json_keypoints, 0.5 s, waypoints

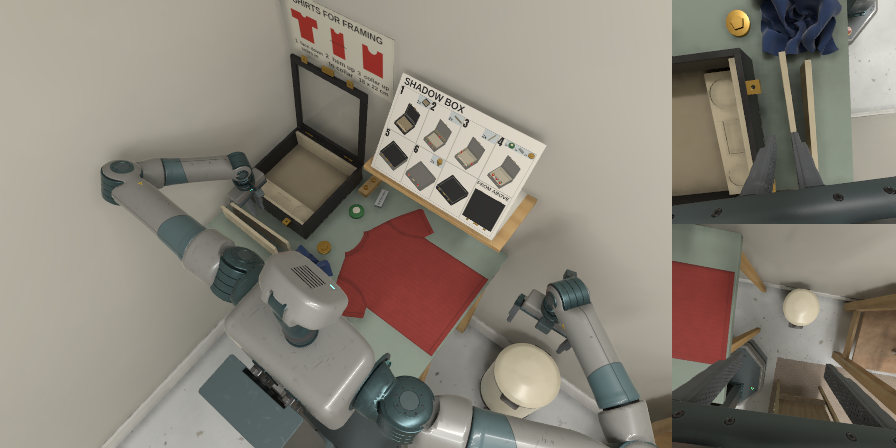R 480 -376 279, 0 0 -100, 1 -100 0, 128. L 351 574 135, 0 1 -100, -100 -1 0, 23. Base. Camera -76 -301 1565, 33 37 -87, 63 -77 -9
{"right": {"points": [480.2, -375.2, 399.2, 478.9, -301.5, 279.0, 480.8, -449.5, 279.4]}, "left": {"points": [350.7, 573.6, 254.6, 329.7, 573.9, 134.5, 372.8, 574.5, 134.7]}, "base": [0.0, 0.0, 0.000]}

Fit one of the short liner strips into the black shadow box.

{"right": {"points": [479.9, -376.0, 399.0, 479.2, -301.9, 279.1, 480.8, -449.8, 278.9]}, "left": {"points": [333.6, 572.3, 191.2, 312.4, 572.2, 71.1, 355.5, 573.1, 71.2]}, "base": [0.0, 0.1, 0.000]}
